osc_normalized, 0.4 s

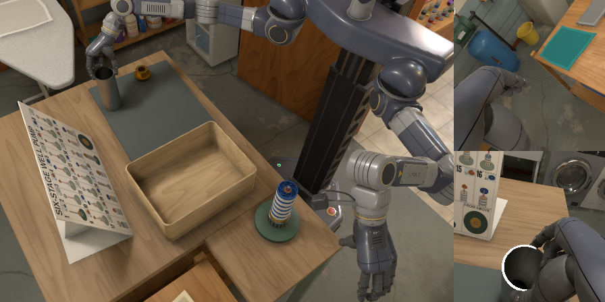R 583 -557 170, 15 39 -91, 93 -36 0, 39, tips 14 10 125, 14 83 125, 6 44 70, -10 40 61, -21 39 55. L 557 436 331, -1 0 -100, -50 -87 0, 96, tips 15 12 123, 21 -106 124, 4 -106 125, -13 -107 122, -28 -104 102. Base. Camera 965 438 1126, -42 -41 -81, -74 67 5

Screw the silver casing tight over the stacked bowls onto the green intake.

[-0.024, 0.148, 0.138, 0.000, 0.005, 0.015, 0.50, 0.000, 0.000, 0.000, 0.000, 0.000, 0.000, 0.000, 0.000, -0.024, 0.001, 0.005, -0.027, 0.000, 0.007, -0.017, 0.000, -0.003, 0.001, 0.000, 0.000, 0.000, -1.00, 0.000, 0.000, 0.000, 0.000, 0.000, 0.000, 0.000, 0.000, 0.000, 0.000, 0.000, 0.000, 0.000, 0.000, 0.000, 0.000, 0.000, 0.000]
